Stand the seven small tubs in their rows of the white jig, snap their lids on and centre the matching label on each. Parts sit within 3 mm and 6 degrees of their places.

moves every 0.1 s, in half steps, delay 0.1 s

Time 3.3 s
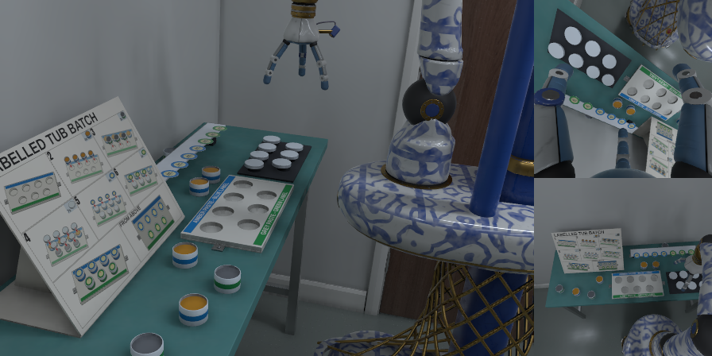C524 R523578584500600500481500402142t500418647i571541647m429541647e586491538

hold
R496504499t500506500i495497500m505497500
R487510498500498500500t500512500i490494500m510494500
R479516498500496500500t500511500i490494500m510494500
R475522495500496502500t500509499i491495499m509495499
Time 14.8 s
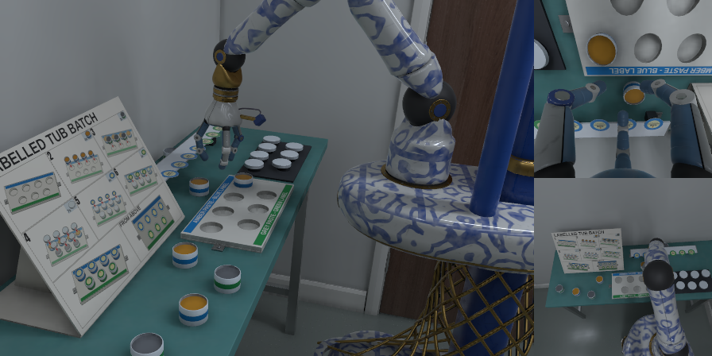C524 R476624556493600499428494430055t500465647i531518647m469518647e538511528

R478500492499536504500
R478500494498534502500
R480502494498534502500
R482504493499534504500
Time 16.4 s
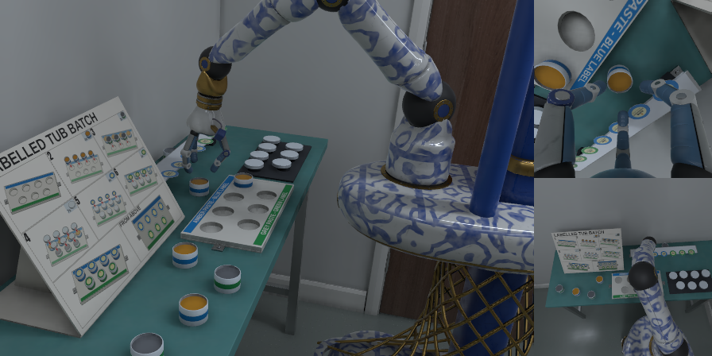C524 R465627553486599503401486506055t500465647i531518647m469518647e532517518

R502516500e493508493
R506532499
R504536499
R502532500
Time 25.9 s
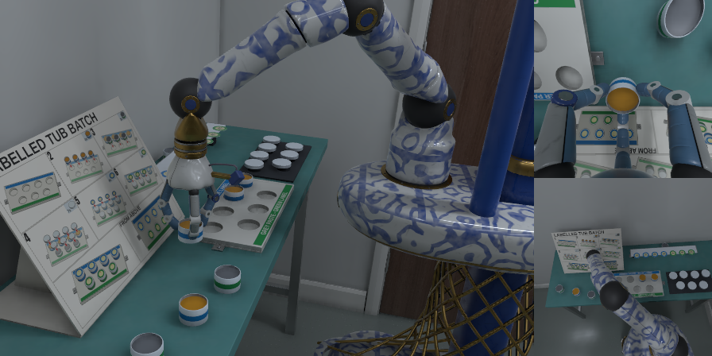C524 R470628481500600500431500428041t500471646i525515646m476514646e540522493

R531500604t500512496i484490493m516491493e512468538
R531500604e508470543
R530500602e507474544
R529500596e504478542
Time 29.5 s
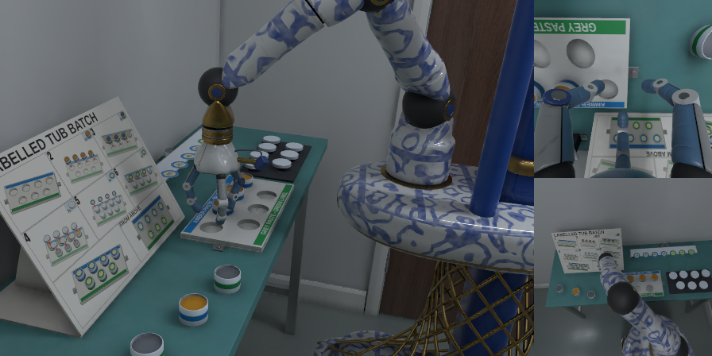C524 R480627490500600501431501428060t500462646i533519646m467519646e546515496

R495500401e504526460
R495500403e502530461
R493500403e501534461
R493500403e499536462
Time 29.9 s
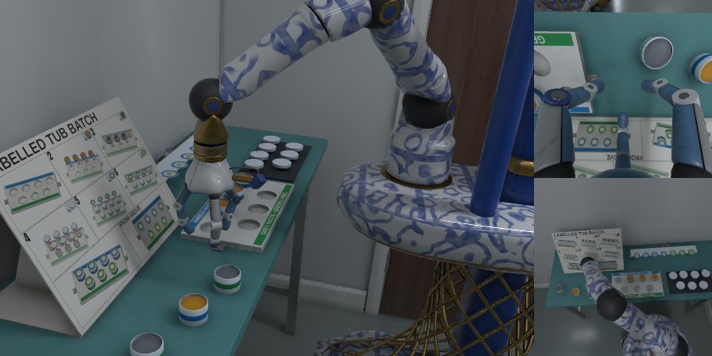C524 R479627468500600501431501428060t500462646i533519646m467519646e546521487

R495500401e497540462
R495500403e495544464
R496500405e493550467
R496500417
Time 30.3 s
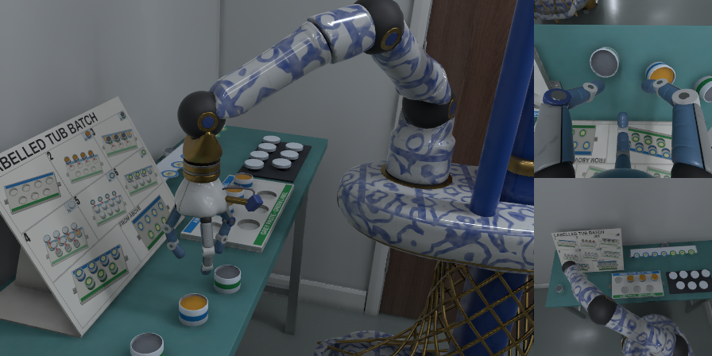C524 R478627447501600501431501428060t500462646i533519646m467519646e546531478

R496502436
R497500462
R499500486
hold
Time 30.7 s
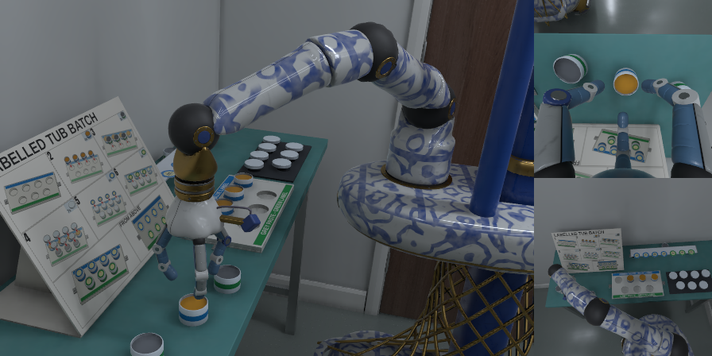C524 R477627432501600501431501428060t500462646i533519646m467519646e543540473

hold
hold
R498520498
R497540496
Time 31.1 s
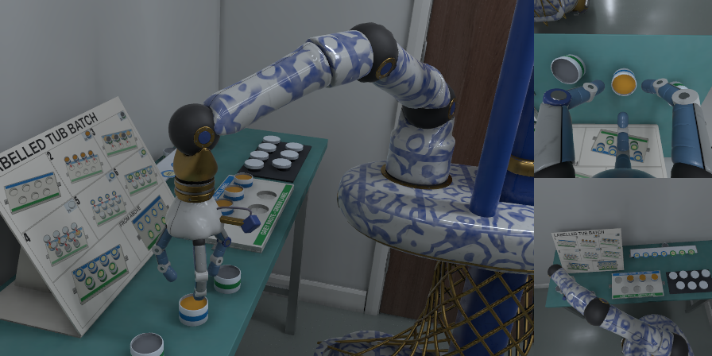C524 R478627432500600500431500428060t500462646i533519646m467519646e544540473

R497546496
R500540500
R500530500
R500520500t500502500i498499500m502499500
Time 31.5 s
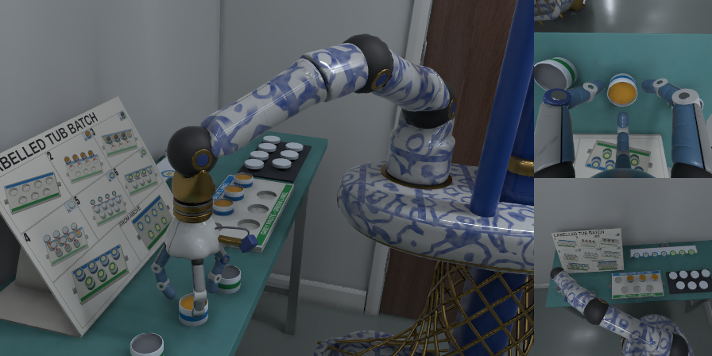C524 R477636431500600500431501428060t500462646i533519646m467519646e542545472

R500512500t500504500i496498500m504498500
hold
Rt500504500i496498500m504498500
R500500502t500504500i496498500m504498500
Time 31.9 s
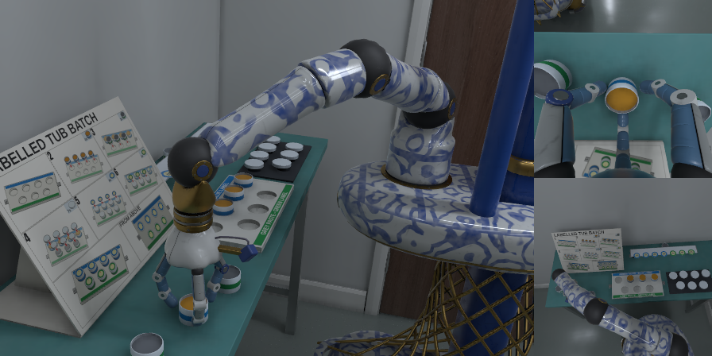C524 R477639431500600500431500428053t500466646i530517646m470517646e541546472

Ri496498500m504498500
Ri497498499
R500494500t500513496i483490493m517490493
R500474502t500524490i471483484m529483484
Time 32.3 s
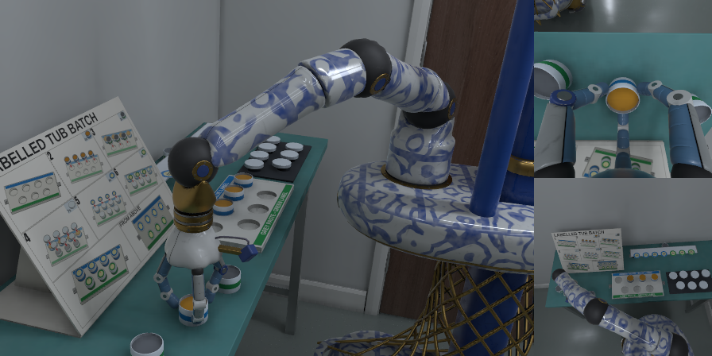C524 R477639431500600500431500428046t500469646i527515646m473516646e541546472

R500450510t500525489i470483483m530482482
R501442538t500522490i474485486m527484485
R501450569t500519492i477487488m524486487
R501470589t500517493i479488490m522487489e516438531
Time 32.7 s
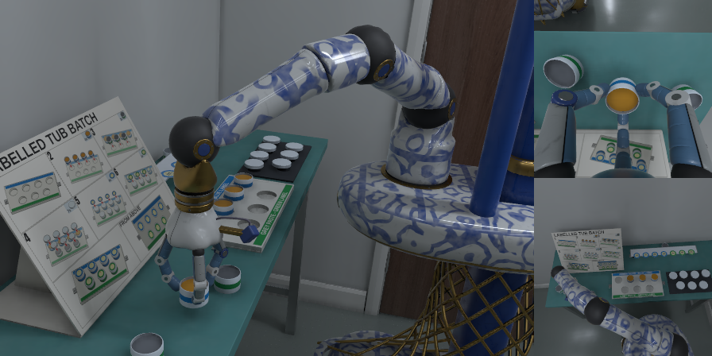C524 R477631435500600500431500428041t500471645i524514645m475515646e543539474

R501488600t500516494i480489491m521487490e512448532
R502496602t500515494i481489491m520488490
R502500604i482489492m519488491
R502500604t500515495
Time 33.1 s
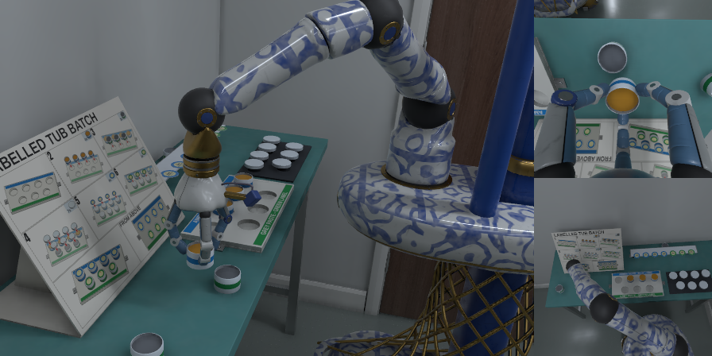C524 R477627456500600500431499428041t500471646i524514645m475515646e545526482

R500500604i482490492
R500500602
R502500602e495476538
R502500602t500514495i483491493m518489492e495480536
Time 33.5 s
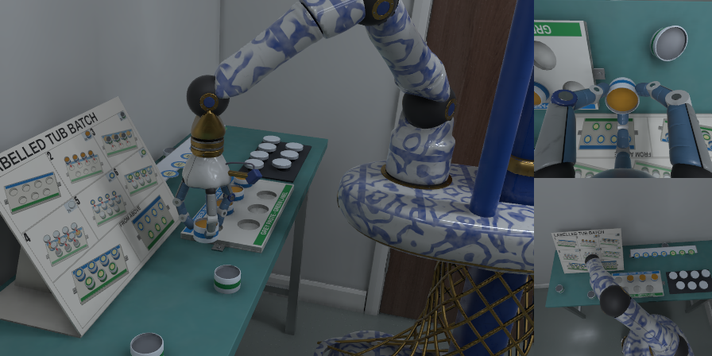C524 R477627479500600500431500428042t500471646i524514645m475514646e544519492

R500500596e493484538
R501500577i484491493m517490493e494488532
R501500555e494492522
R500500529t500513495i485491494m516490493e498496511
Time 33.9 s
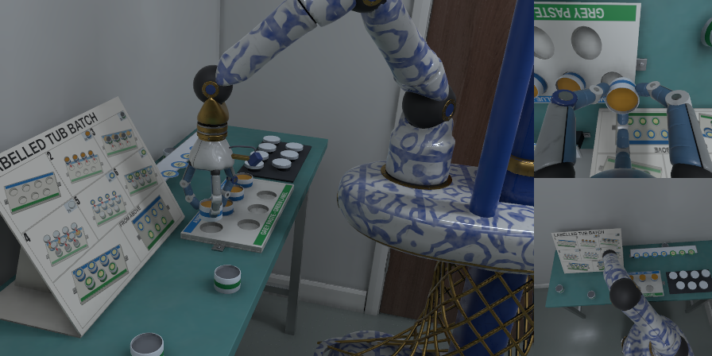C524 R478627500500600500431500428042t500470646i524514646m475514646e543515501

Re500500502
hold
hold
R500520500
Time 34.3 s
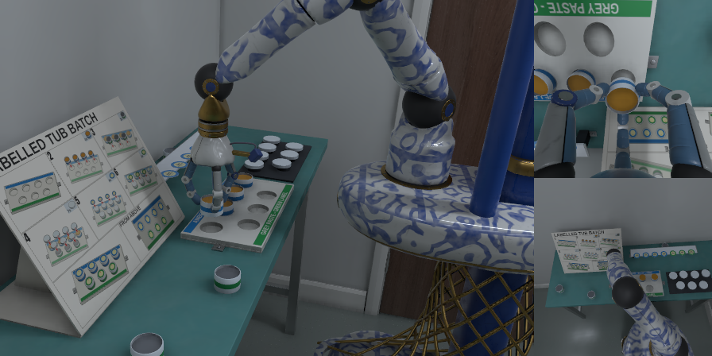C524 R477627503500600500431500428042t500470646i525514646m475514646e542514502

R500538498
R499542496
R500538498
R500528500
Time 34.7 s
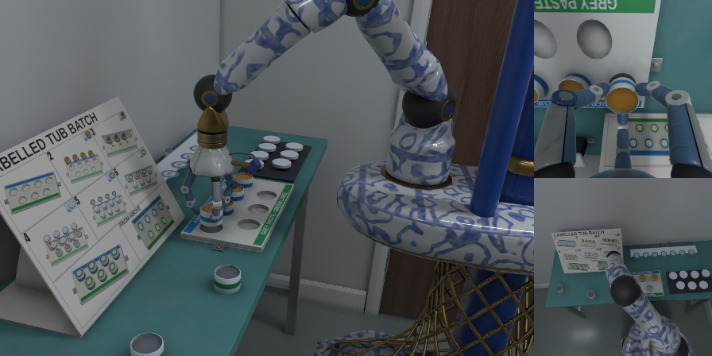C524 R477634503500600500431501428042t500470646i525514646m475514646e539517501

R500520500t500510496i488493495m512492495
R502510500t500503499i496498499m504497499
R502504500t500499500i501500500m499500500
R500502500t500499500i501501500m499501500
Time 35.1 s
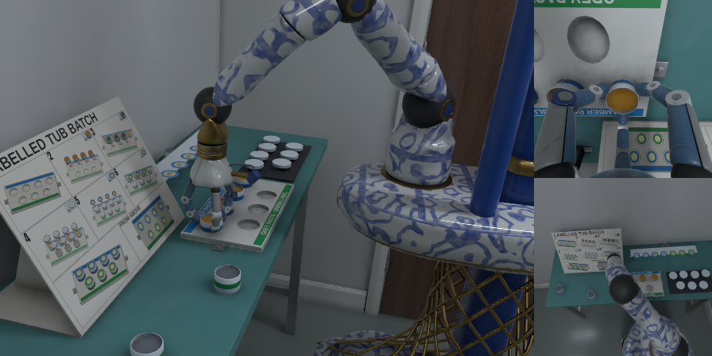C524 R477638503500600500431501428043t500470646i525514646m474515646e537520501

Rt500498500i502501500m499501500
Rt500498500i502501500m499501500
Rt500494500i505503500m495503500
Ri506503500m495503500
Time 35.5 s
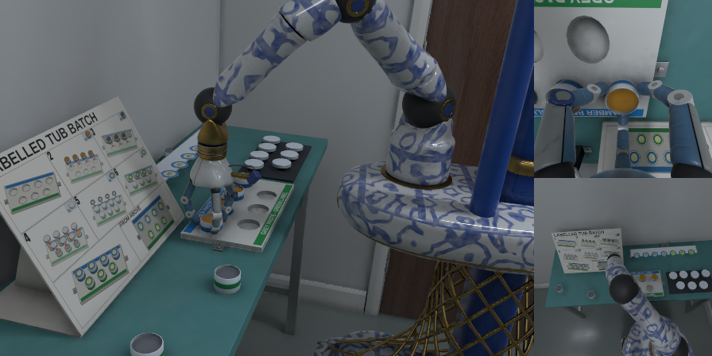C524 R477639503500600500431500428048t500467646i527516646m472516646e537520501

Ri505503500
R500494500m498501500
R502472498t500499501
R504450491
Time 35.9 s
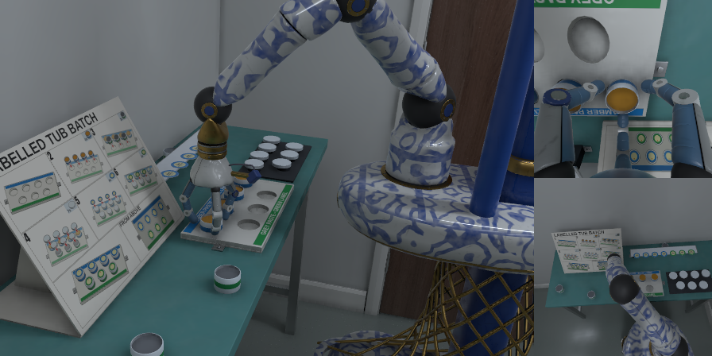C524 R477637503500600500431500428059t500462646i533519646m468519646e537520501

R511446461
R517454429e539484472
R521474410i500500501e535496461
R524492404e526504458
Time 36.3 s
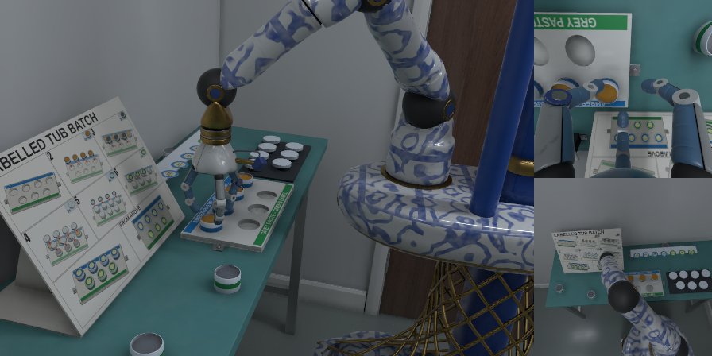C524 R480627492500600500431500428060t500462647i533519646m467519646e545515498

R524500402e523510459
R525502399e521514459
R523500402e521516461
R522500406e519516462
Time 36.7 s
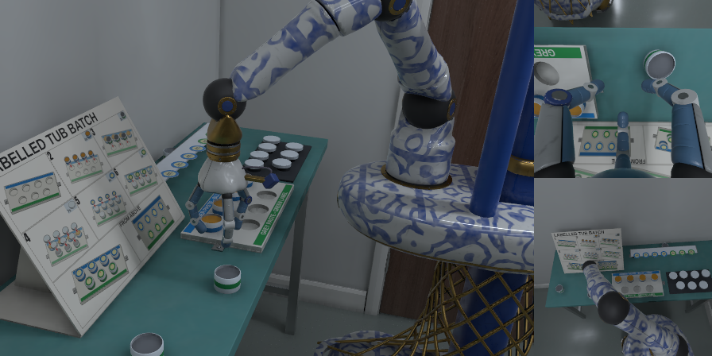C524 R486627469500600501431501428060t500462647i533519647m467519646e550517489

R519500423e515514471
R514502446e510512480
R509500472
hold
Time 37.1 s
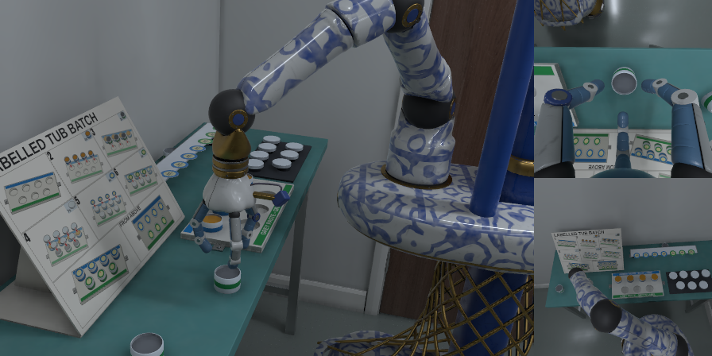C524 R489627455500600501431501428060t500462647i533519647m467519646e553520482

hold
hold
R498520502
R498542502
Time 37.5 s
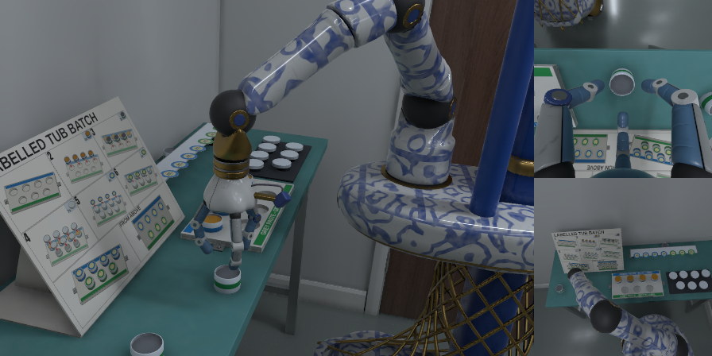C524 R490627454500600500431500428060t500462647i533519647m467519646e553521481

R498548502
R500540502
R500530502
R500520500t500503500i497498500m502499501
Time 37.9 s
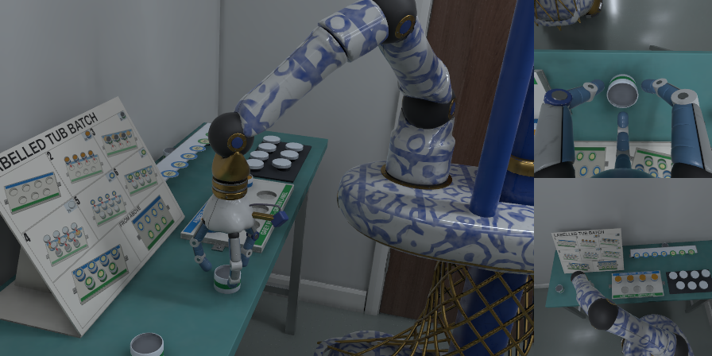C524 R489637455500600500431500428060t500462647i533519647m467519646e550525480

R500512500t500506500i495497500m504498501
Ri495497500m504498500
Rt500506500i495497500m505497500
Rt500504499i496498499m505497499
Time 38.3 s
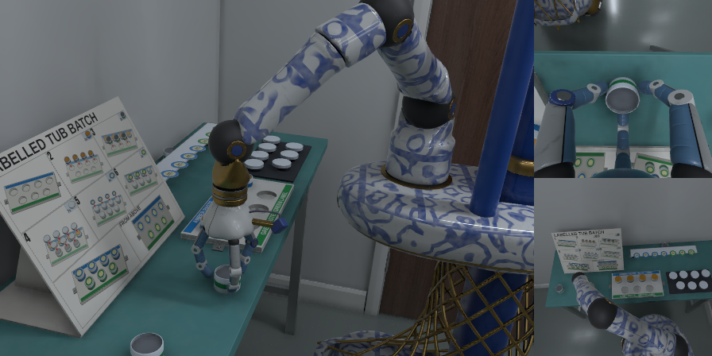C524 R489639455500600500431500428050t500467647i528516647m471517647e549526479

Rt500512496i485491494m516491494
Rt500502499i497498499m502499499
R500496500t500507498i492496497m507496497
R500472502t500511497i486493495m513492495
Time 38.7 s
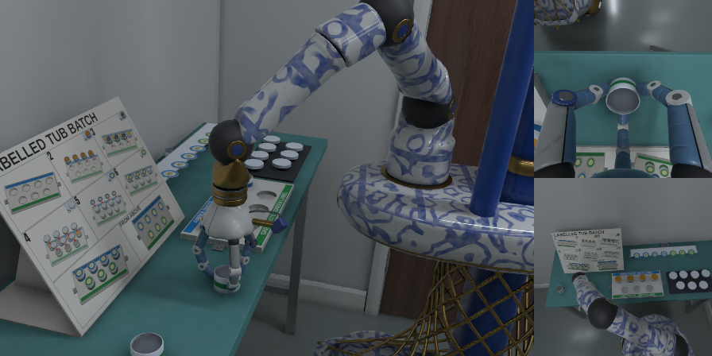C524 R489639455500600500431500428044t500470646i526514646m474515646e549526479

R502448510t500515495i481490492m518489492
R508442539i482489492
R513450569t500513495i484490493m516491493
R516470591t500511496i486491494m515492494e519454543
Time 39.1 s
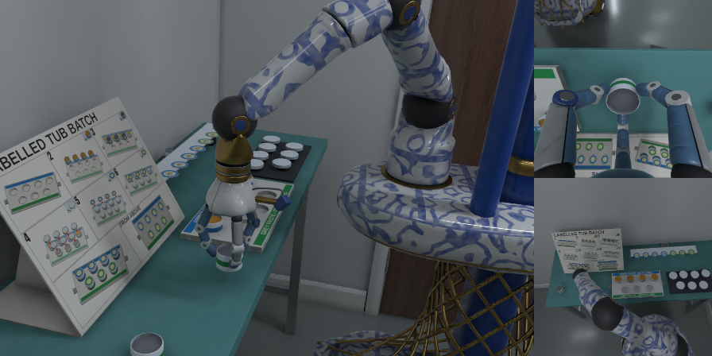C524 R490629460500600500431500428042t500471646i525514646m474515646e552520483

R518488602i487492495m514492495e512462542
R518498604t500510496m513492495e505466546
R518500604t500510497m512492496e501470547
R518502604i488493495e501474547
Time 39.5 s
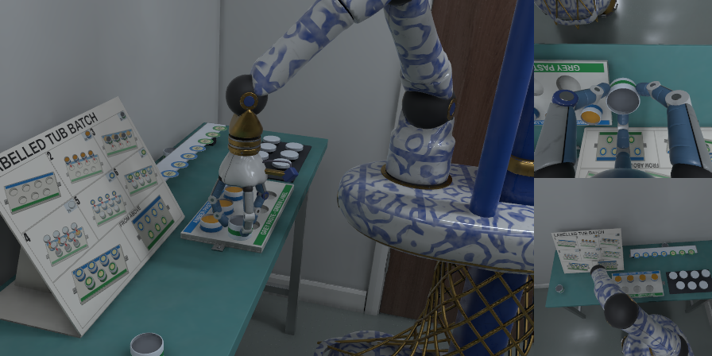C524 R494626483500600500431499428042t500471646i525514646m474515646e555510494

R518502604e501478545
R518500604e501480545
R518500604t500509497i489493496m512494496e499482545
R518500602i490493496m511494496e498484543
